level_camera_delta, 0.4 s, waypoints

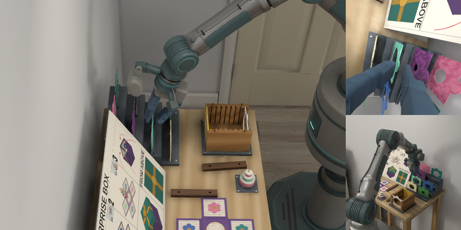R -40 1163 1116, -33 94 0, -94 -33 0, 18. Camera 2122, 2 72 69, 100 -2 0

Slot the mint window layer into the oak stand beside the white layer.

R500527500
